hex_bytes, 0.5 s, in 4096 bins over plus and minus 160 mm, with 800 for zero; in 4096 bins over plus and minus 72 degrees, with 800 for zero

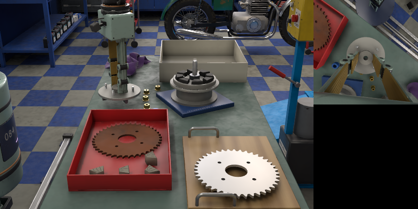R -133 482 1261, 0 100 0, -44 0 90, 51. Camera 561, 0 41 91, 100 1 0

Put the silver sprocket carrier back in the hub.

45B68943680180080DC22
